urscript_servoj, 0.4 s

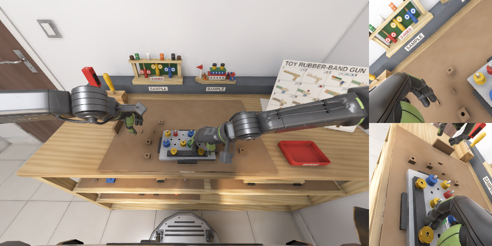R joints 115 43 -126 131 65 -32 40, 371 -69 52, 2 0 -100, 51 86 1, 34, tips 15 22 124, 24 71 126, 6 71 125, -10 40 66, -21 39 59. L joints 122 57 -117 131 -113 68 -103, 430 193 127, 0 1 -100, -100 6 0, 34, tips 16 -22 124, 24 -71 125, 6 -71 125, -10 -40 66, -21 -39 59. Torso joints 362. Base. Head 0 46. Camera 103 1 492, 69 0 -72, 0 -100 0
servoj([2.0111, 0.7547, -2.2065, 2.2827, 1.1398, -0.5606, 0.7053]) # right
rq_move(165) # right
set_thumb([0.015, 0.022, 0.124]) # right
set_index([0.024, 0.071, 0.126]) # right
set_middle([0.006, 0.071, 0.125]) # right
set_ring([-0.010, 0.040, 0.066]) # right
set_little([-0.021, 0.039, 0.059]) # right
servoj([2.1343, 0.9878, -2.0454, 2.2916, -1.9782, 1.1790, -1.8015]) # left
rq_move(165) # left
set_thumb([0.016, -0.022, 0.124]) # left
set_index([0.024, -0.071, 0.125]) # left
set_middle([0.006, -0.071, 0.125]) # left
set_ring([-0.010, -0.040, 0.066]) # left
set_little([-0.021, -0.039, 0.059]) # left
set_torso([0.362])
set_base([0.000, 0.000, 0.0000])
set_head([0.0025, 0.8020])

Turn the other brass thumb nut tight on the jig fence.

servoj([2.0059, 0.7495, -2.1987, 2.2883, 1.1279, -0.5689, 0.7227]) # right
rq_move(164) # right
set_thumb([0.014, 0.022, 0.124]) # right
set_middle([0.006, 0.072, 0.125]) # right
set_little([-0.021, 0.039, 0.060]) # right
set_thumb([0.015, -0.022, 0.124]) # left
set_index([0.024, -0.072, 0.125]) # left
set_little([-0.022, -0.039, 0.059]) # left
